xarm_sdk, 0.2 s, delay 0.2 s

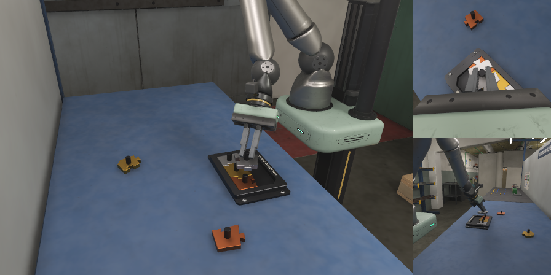R 425 301 87, 42 51 -76, 77 -63 0, 13. Base. Camera 748 951 517, -28 -84 -47, -95 31 0
arm.set_servo_cartesian([425.0, 300.8, 86.7, 179.8, -40.9, 50.9])
arm.set_gripper_position(103)
base.move(0.0, 0.0, 0.0)

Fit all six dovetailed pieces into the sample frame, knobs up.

arm.set_servo_cartesian([398.0, 281.4, 86.7, 180.2, -41.0, 67.7])
arm.set_gripper_position(2)
base.move(0.0, -0.2, 0.0)
